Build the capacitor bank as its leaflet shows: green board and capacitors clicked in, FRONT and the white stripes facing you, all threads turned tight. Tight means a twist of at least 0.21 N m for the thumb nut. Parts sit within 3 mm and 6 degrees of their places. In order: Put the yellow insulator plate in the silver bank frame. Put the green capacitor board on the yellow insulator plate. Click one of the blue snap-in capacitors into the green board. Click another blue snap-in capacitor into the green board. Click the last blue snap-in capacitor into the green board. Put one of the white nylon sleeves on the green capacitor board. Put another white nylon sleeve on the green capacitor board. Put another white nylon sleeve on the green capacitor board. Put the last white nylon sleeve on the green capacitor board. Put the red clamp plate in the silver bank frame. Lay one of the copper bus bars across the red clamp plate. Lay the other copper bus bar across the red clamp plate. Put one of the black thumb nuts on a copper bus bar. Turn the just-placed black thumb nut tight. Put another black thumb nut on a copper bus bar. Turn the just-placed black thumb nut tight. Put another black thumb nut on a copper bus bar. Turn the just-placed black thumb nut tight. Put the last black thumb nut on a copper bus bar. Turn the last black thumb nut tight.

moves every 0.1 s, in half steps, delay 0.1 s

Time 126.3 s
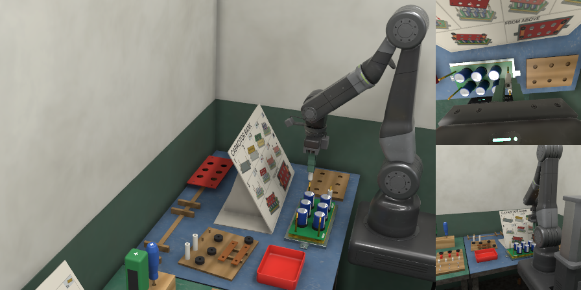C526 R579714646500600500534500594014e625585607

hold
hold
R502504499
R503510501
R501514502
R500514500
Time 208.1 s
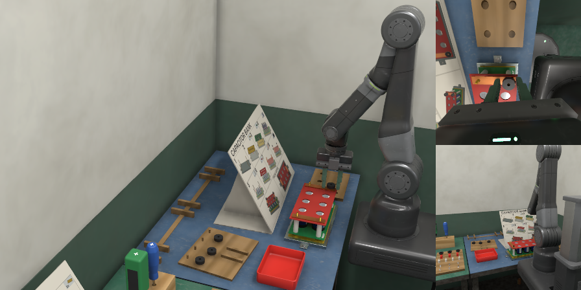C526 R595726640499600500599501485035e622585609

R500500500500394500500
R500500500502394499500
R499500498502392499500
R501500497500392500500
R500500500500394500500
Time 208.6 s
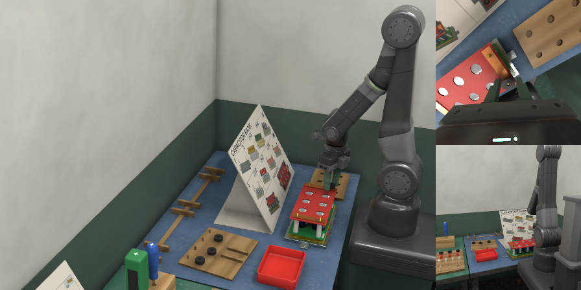C526 R595726640500600500567500574035e622585608

R500500500500394500500
R500500500500392500500
R500500500500392500500
R500500500500394500500
R500498500500394500500
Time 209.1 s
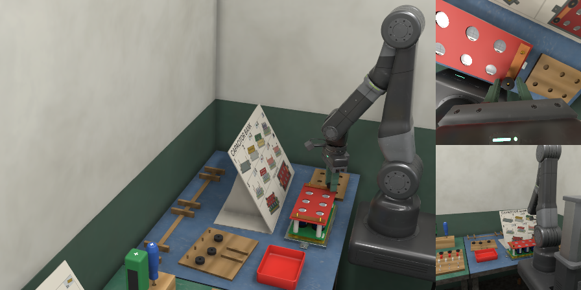C526 R595726640500600500475500597035e622585609

R500498500500394500500
R500500500502392499500
R500500500502392499500
R500500500500394500500
R500500500500394500500
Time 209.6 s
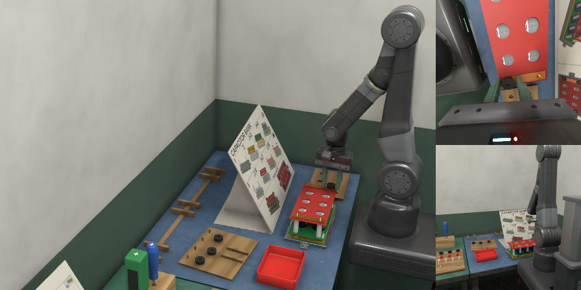C526 R595726640500600500406500533035e622585608

R500500500500392500500
R502500499500392500500
R500500500500394500500
R500500500500400500500
R500500500500436500500
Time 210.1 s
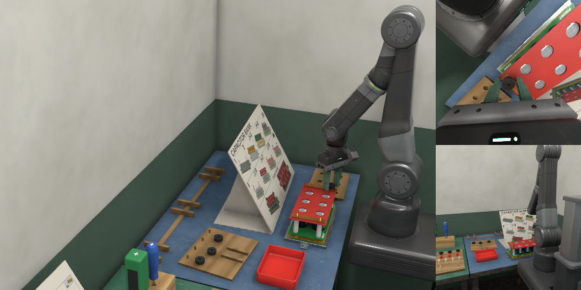C526 R595726640500600500420500440035e622585609

hold
hold
R499498498500500500465
hold
R500500500
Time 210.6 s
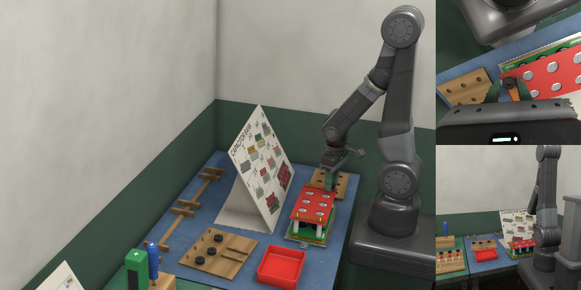C526 R595726640500600500440500420035e622585608

hold
hold
hold
R500500500500544500500
R500500500500588500500
R500500500500606500500
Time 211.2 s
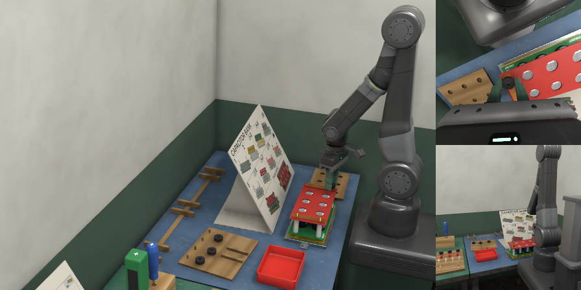C526 R595726640500600500431500427027e622585608

R500500500500606500500
R500500500500606500500
R500500500500608500500
R500500500500608500500
R500500500500608500500
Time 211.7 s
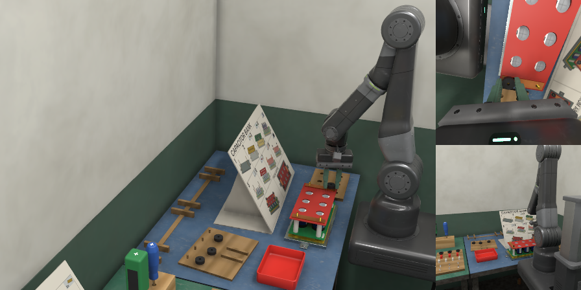C526 R595726640500600500401500516027e622585608

R500500500500606500500
R500500500500606500500
R500500500500608500500
R498500501500608500500
R498500501500606500500
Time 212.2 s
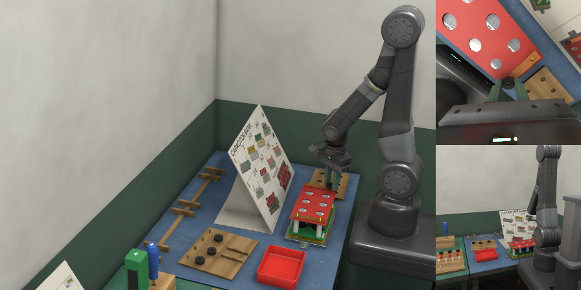C526 R595726640500600500459500591027e622585609

R498500501500606500500
R498500501500608500500
R498500501500608500500
R498500501500606500500
R498500501500606500500
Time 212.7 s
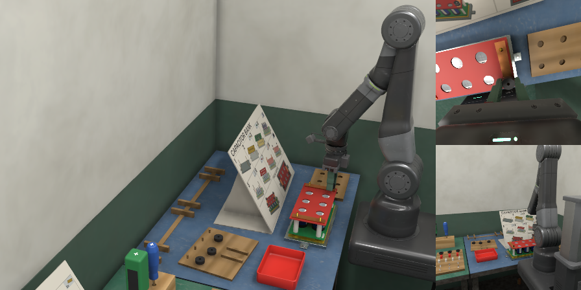C526 R595726640500600500553500585027e622585609

R498500501500608500500
R499500503500608500500
R499500503500606500500
R499500503500606500500
R501500502500608500500
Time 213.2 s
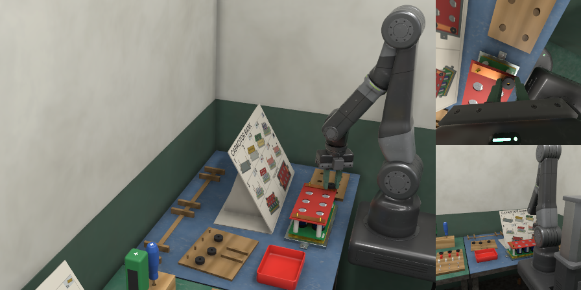C526 R595726640500600500600500503027e622585608

R501500502500608500500
R501500502500606500500
R501500502500606500500
R501500502500608500500
R501500502500608500500
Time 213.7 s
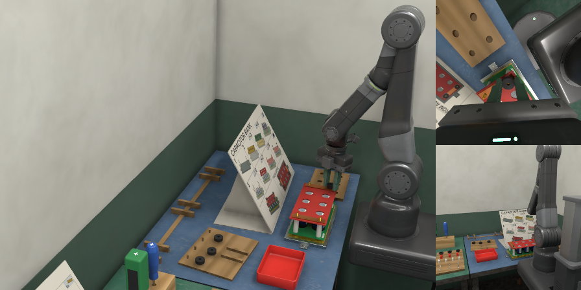C526 R595726640500600500558500419027e622585608

R501500502500606500500
R500500500500600500510
R500500500500564500508
hold
hold
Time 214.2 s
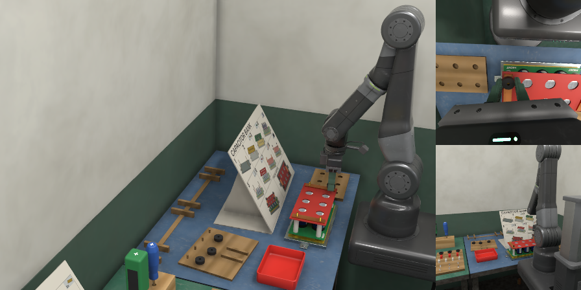C526 R595727640500600500476500403027e622585608

hold
hold
R500500500500494500500
R500500500500458500500
R500500500500416500500
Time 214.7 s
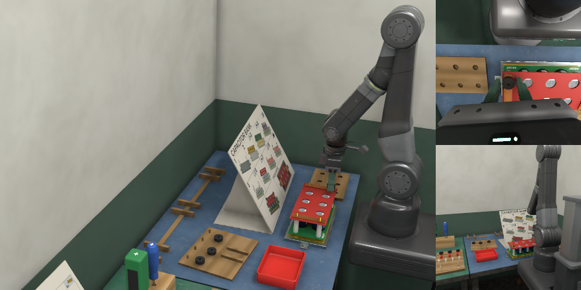C526 R595727640500600500480500402035e622585609

R502500499500396500500
R502500499500394500500
R500500500500394500500
R500500500500392500500
R500500500500392500500
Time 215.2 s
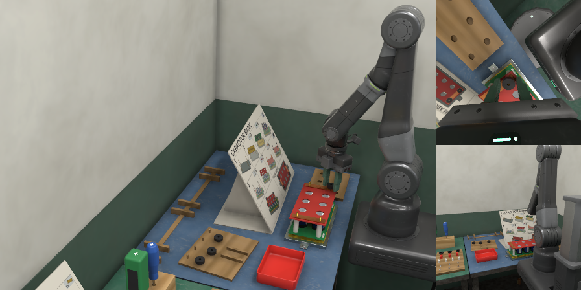C526 R595727640500600500567501426035e622585609

R500500500500394500500
R500500500500394500500
R500498500500392500500
R500498500500392500500
R500500500500394500500
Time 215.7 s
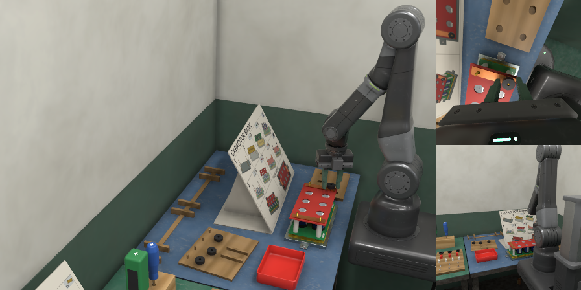C526 R595727640499600500599501515035e622585609

R500500500502394499500
R500500500502392499500
R499500498500392500500
R499500498500394500500
R500500500500394500500
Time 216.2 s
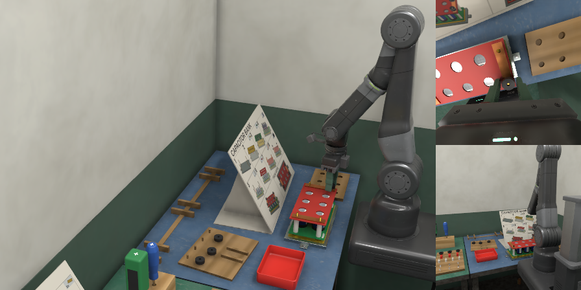C526 R595727640499600500542500591035e622585609

R502500499500392500500
R500500500500392500500
R500500500500394500500
R500500500502394499500
R500498500502394499500
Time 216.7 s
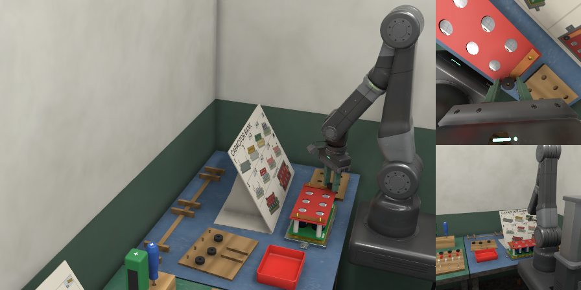C526 R595727640500600499448500586035e622585609

R500498500500392500500
R500500500500392500500
R500500500500394500500
R500500500500394500500
R500500500500394500500
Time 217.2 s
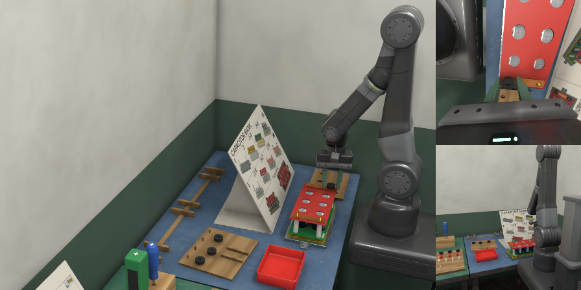C526 R595727640500600500400500504035e622585609

R500500500500392500500
R500500500500392500500
R500500500500400500500
R500500500500438500500
R502500499500476500500
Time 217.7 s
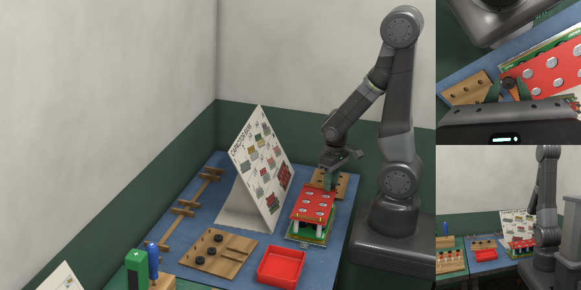C526 R595727640500600500437500422035e622585609

hold
R499498498500500500465
hold
R500500500
hold
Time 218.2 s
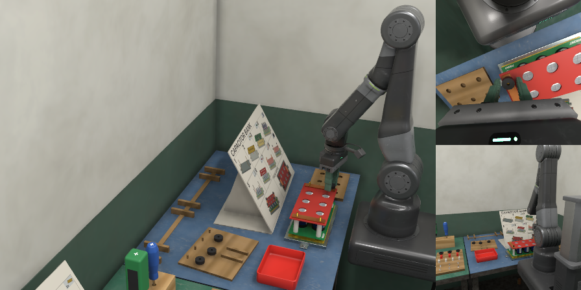C526 R595727640500600500440500420026e622585609

hold
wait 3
R500500500500544500500
R500500500500588500500
R500500500500606500500
R500500500500606500500
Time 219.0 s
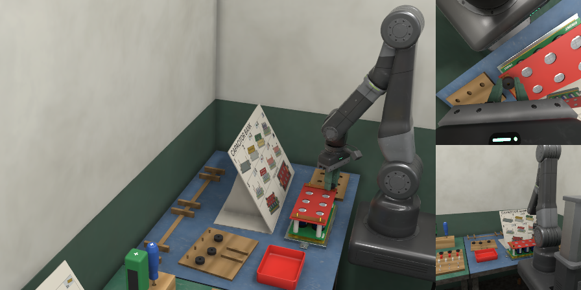C526 R595727640500600500419500442025e622585609

R500500500500606500500
R500500500500608500500
R500500500500608500500
R500500500500608500500
R500500500500606500500
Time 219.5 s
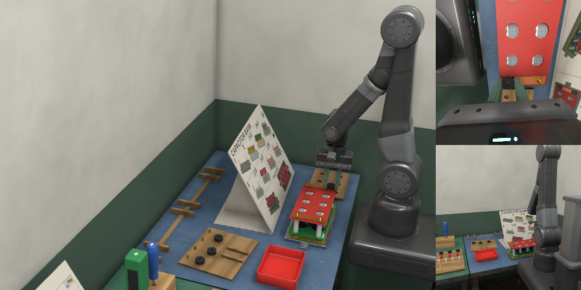C526 R595727640500600500406500535025e622585609

R500500500500606500500
R500500500500608500500
R498500501500608500500
R498500501500606500500
R498500501500606500500
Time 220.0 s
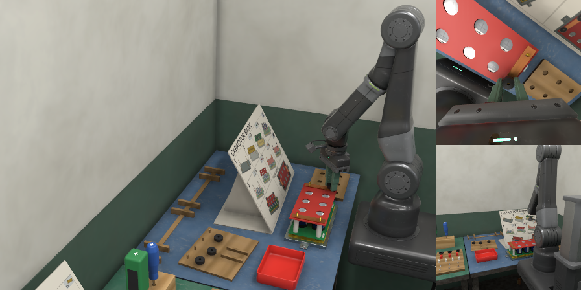C526 R595727640500600500478500597025e622585609

R498500501500608500500
R498500501500608500500
R498500501500606500500
R498500501500606500500
R498500501500608500500
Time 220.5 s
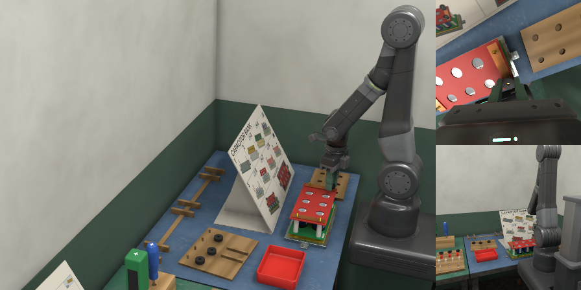C526 R595727640500600500568500573025e622585609

R499500503500608500500
R499500503500606500500
R499500503500606500500
R501500502500608500500
R501500502500608500500
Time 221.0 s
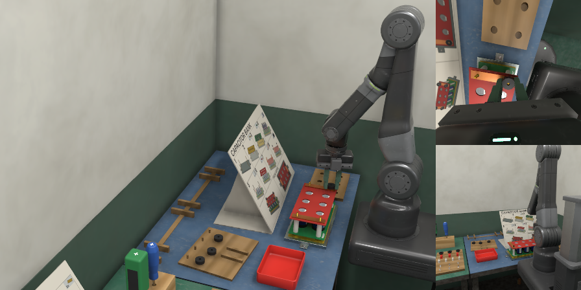C526 R595727640500600500599500484025e622585609

R501500502500606500500
R501500502500606500500
R501500502500608500500
R501500502500608500500
R501500502500606500500
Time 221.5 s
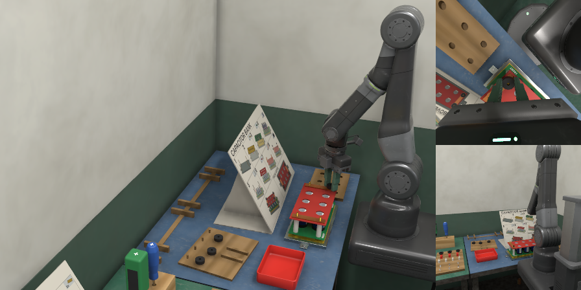C526 R595727640500600500541500409025e622585609

R500500500500600500510
R500500500500564500500
hold
hold
R500500500500500500500
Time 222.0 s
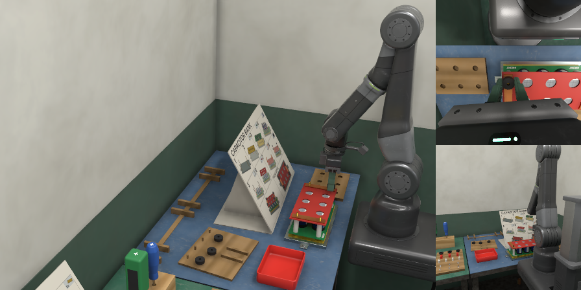C526 R595727640500600500475500403025e622585609

hold
R500500500500492500500
R500500500500454500500
R500500500500414500500
R502500499500394500500
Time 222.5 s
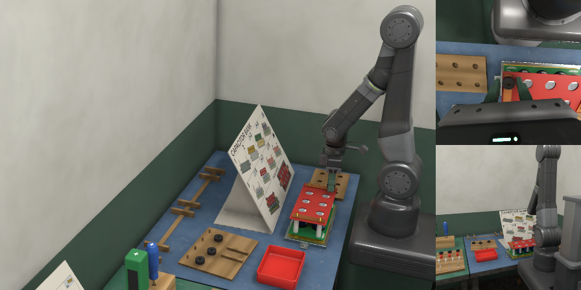C526 R595727640500600500488500401035e622585609

R502500499500390500500
R500500500500390500500
R500500500500390500500
R500500500500388500500
R500500500500388500500
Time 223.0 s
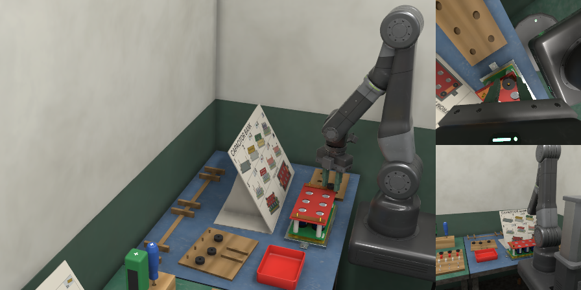C526 R595727640500600500576500436035e622585609

R500500500500390500500
R500498500500390500500
R500498500500390500500
R500500500500390500500
R500500500500390500500
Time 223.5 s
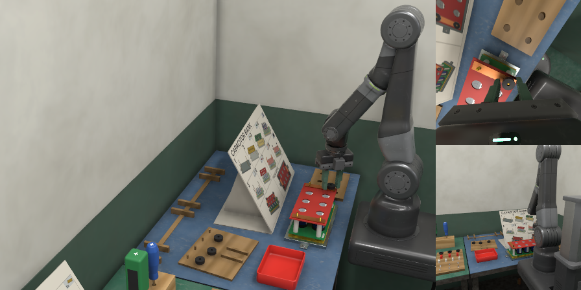C526 R595727640499600500595501531035e622585609

R499500498500388500500
R499500498500388500500
R500500500502390499500
R501500502502390499500
R502500499500390500500
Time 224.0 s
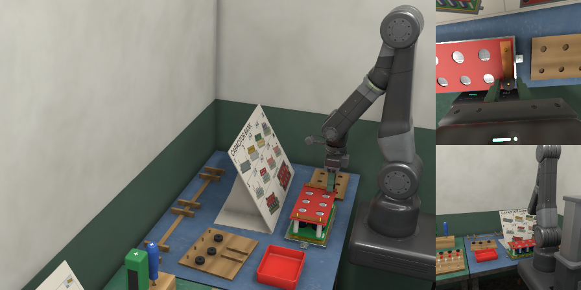C526 R595727640499600500523500597035e622585609

R500500500500390500500
R500498500500390500500
R500500500500388500500
R500500500500396500500
R500500500500434500500
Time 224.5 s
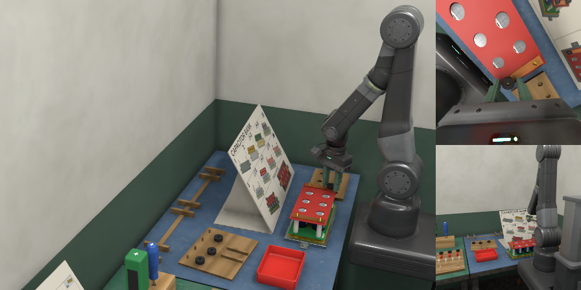C526 R595727640500600499430500571035e622585609

hold
hold
R500500500502500499465
hold
R499500498500500500500
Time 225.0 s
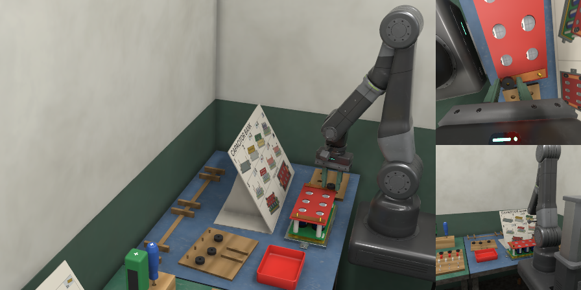C526 R595727640500600500412500548035e621585609

hold
hold
hold
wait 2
R500498500500544500500
R500500500500590500500
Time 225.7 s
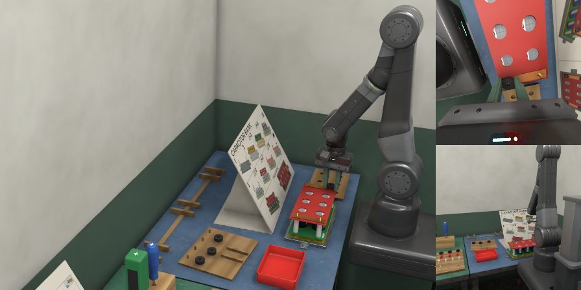C526 R595727640500600500412500548026e621585609

R500500500500608500500
R500498500500610500500
R500500500500610500500
R500500500500610500500
R500500500500610500500
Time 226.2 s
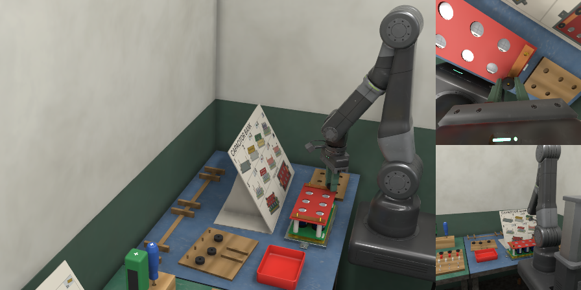C526 R595727640500600500484500599026e621585609

R500500500500610500500
R500500500500610500500
R500500500500610500500
R500500500500610500500
R500500500500602500500
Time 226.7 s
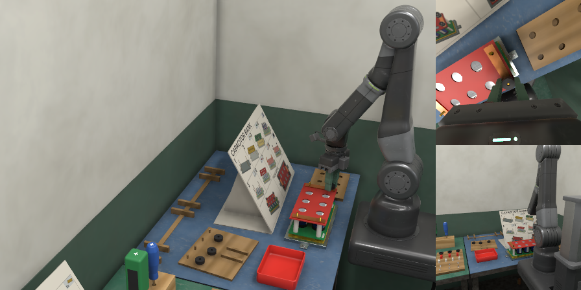C526 R595727640500600500575500566026e621585609

R500500500500566500500
hold
hold
hold
R500498500500536500500
